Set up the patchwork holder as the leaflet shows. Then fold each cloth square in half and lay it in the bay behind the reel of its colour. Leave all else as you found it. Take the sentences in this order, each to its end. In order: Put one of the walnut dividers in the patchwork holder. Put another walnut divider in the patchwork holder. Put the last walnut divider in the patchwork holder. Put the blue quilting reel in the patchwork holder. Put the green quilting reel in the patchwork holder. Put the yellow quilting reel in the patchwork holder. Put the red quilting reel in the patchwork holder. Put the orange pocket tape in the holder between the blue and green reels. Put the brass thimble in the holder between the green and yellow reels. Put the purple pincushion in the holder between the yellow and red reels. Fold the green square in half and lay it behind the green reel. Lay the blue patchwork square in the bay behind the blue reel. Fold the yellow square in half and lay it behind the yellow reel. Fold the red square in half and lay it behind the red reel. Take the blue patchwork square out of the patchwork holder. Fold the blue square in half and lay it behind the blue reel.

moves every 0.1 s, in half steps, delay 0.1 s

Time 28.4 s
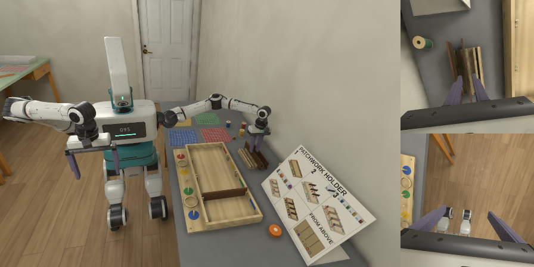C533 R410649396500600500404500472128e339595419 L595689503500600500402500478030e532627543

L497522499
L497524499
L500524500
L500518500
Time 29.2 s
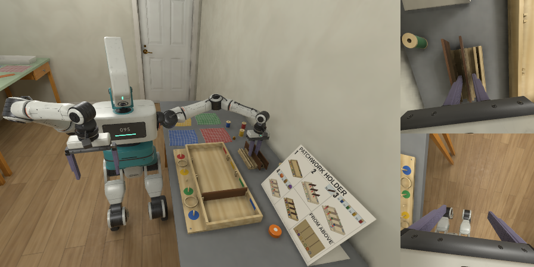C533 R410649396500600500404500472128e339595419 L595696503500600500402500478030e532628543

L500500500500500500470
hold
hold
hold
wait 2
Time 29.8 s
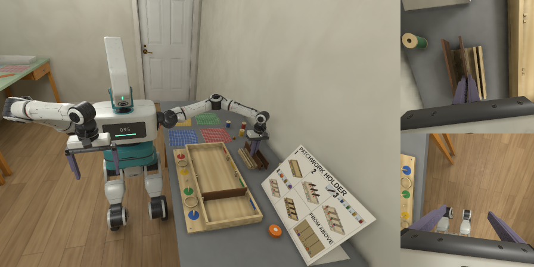C533 R410649396500600500404500472128e339595419 L595696503500600500402500478005e532628543

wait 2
L500478500
L500454500
L498436501
L495430498500498500500
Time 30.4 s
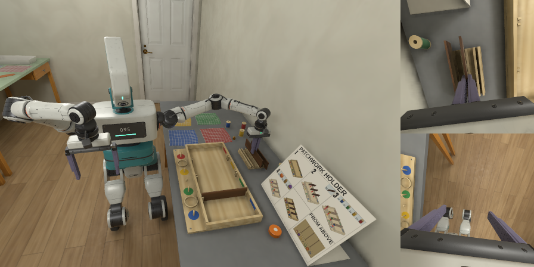C533 R410649396500600500404500472128e339595419 L595690503500600500402500478005e532627543

L482442488500490500500
L468462477500482500500
L453480468500476500500e486476513
L443492462500472500500
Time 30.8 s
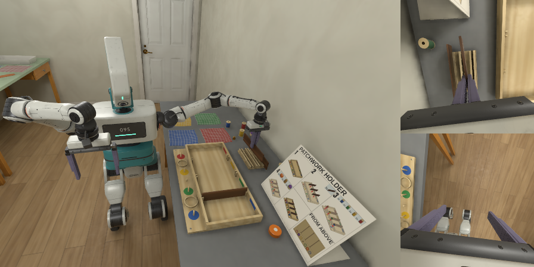C533 R410649396500600500404500472128e339595419 L590679500500600500405500469005e531624544

L441498461498470501500
L443498462498468501500
L449498464499468503500
L456500465499470503500
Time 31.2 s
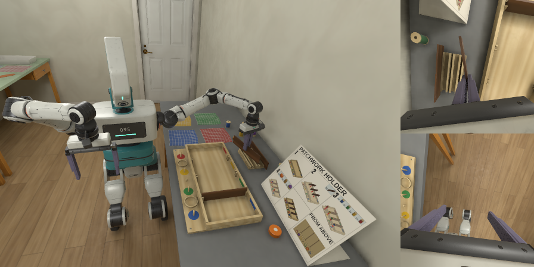C533 R410648396500600500404500472128e339595419 L577678492501600501415501448005e527620547

L460502465498468501500
L463502466500468500500
L464500468500470500500
L466502467498470501500
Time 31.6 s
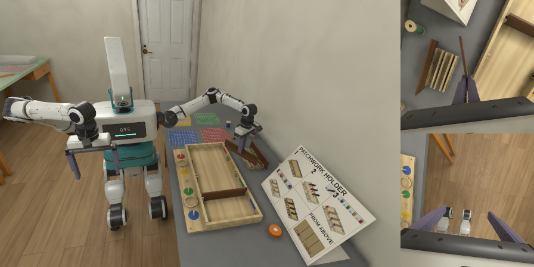C533 R410648396500600500404500472128e339595419 L568678484500600501429501429005e527618547

L464502468498468501500
L463502466501468502500
L466500467501468502500
L466502467498470501500
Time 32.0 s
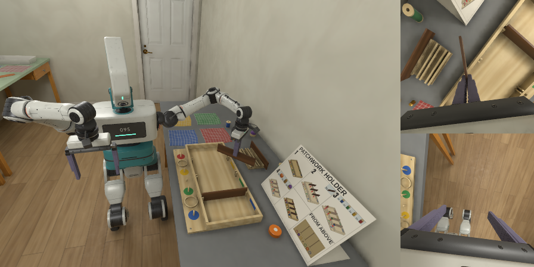C533 R410648396500600500404500472128e339595419 L560678477500600501449501414005e528618545

L464502468498470501500
L463500466500468500500
L463502466500468500500e505490482
L464502468498470501500
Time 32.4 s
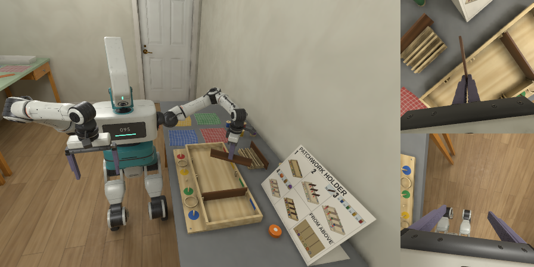C533 R410648396500600500404500472128e339595419 L552679470500600501470501404005e529617541

L466500467498470501500
L466500467500468500500
L464502468500468500500
L464502468498470501500
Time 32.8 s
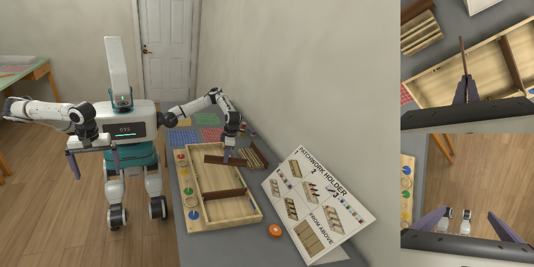C533 R410649396500600500404500472128e339594418 L543679462500600501497501400005e530614536

L464502468498470501500
L466504467500470500500
L473514475500476500500
L484526483498484501500
